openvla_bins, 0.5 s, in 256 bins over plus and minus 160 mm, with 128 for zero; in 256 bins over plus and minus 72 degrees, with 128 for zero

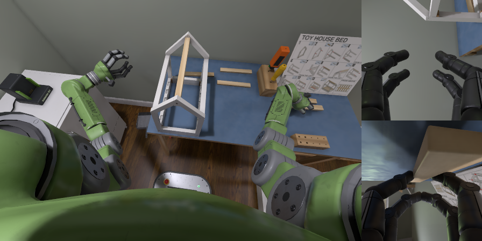R 693 -87 799, 82 15 55, -13 -89 43, 23, tips 19 -18 146, 18 22 146, -18 4 141, -18 -6 141. L -262 -286 688, 74 -61 30, 0 44 90, 40, tips 18 28 146, 18 -28 146, -18 -28 147, -18 28 147. Base. Camera 726, 0 -44 -90

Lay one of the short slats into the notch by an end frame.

128 122 116 128 128 128 19 128 120 134 128 138 138 128 138 137 128 118 138 128 128 128 128 128 128 81 128 128 128 128 128 128 128 128 128 128 128 128 128 128 128
